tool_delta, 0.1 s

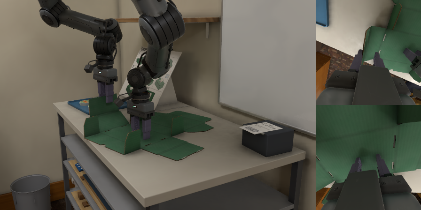R -65 407 1136, 0 100 0, 72 0 -70, 46. L -210 307 1280, -3 100 3, 72 4 -70, 36. Base. Camera 422, 0 25 97, 100 1 0

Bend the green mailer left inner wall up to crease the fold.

R500501510500500500500 L500500493500500505504 B500500500
